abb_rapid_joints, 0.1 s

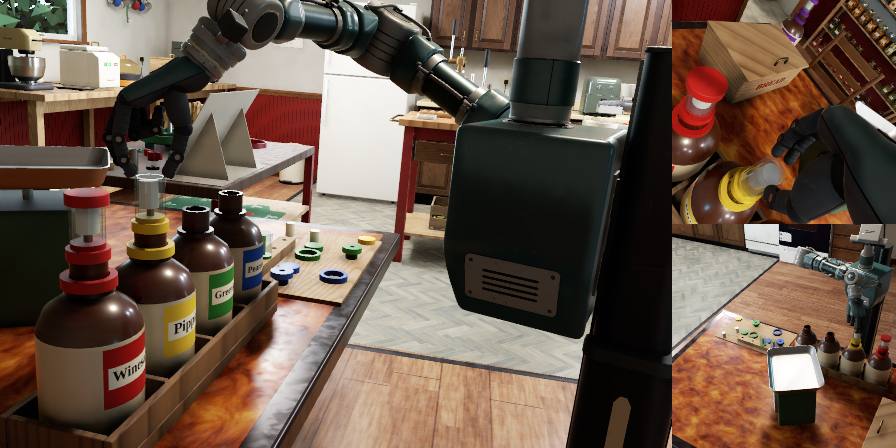R joints 119 6 -91 95 90 -63 54, 456 228 1062, 1 5 -100, 74 67 4, 29, tips 15 24 124, 24 68 126, 6 68 125, -10 41 59, -22 41 53. Torso joints 576. Base. Camera -111 764 1202, 47 -84 -25, -86 -50 7
MoveAbsJ [119.3,6.2,-90.8,94.6,89.7,-62.9,53.7], vmax, fine, tool0;
g_MoveTo 28.7;
Set_thumb [15.1,24.4,124.2];
Set_index [24.5,67.8,126.0];
Set_middle [6.4,68.3,125.3];
Set_ring [-10.2,41.1,59.2];
Set_little [-21.7,40.6,52.9];
Set_torso [575.9];
Set_base [0.0,0.0,0.0];

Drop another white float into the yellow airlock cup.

g_MoveTo 26.6;
Set_thumb [15.0,26.0,124.1];
Set_index [24.5,67.2,125.9];
Set_middle [6.4,67.4,124.9];
Set_ring [-10.2,40.5,62.1];
Set_little [-21.8,40.3,55.4];
